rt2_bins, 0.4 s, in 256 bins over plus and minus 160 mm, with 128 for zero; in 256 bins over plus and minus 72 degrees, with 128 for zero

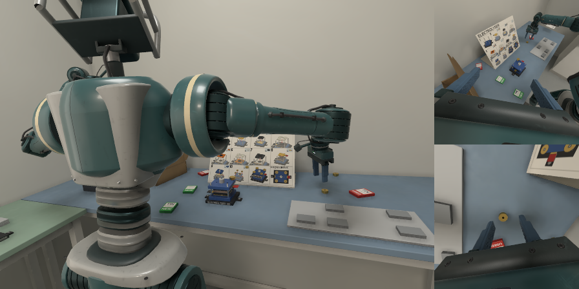R 547 -478 75, 11 -4 -99, 89 45 8, 52. L 330 230 428, 48 -67 -56, -85 -51 -12, 110. Base. Camera -403 -414 419, 91 36 -20, 35 -93 -8

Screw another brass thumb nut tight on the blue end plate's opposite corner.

0 129 116 110 131 136 132 134 128 128 128 128 128 128 0 128 128 128
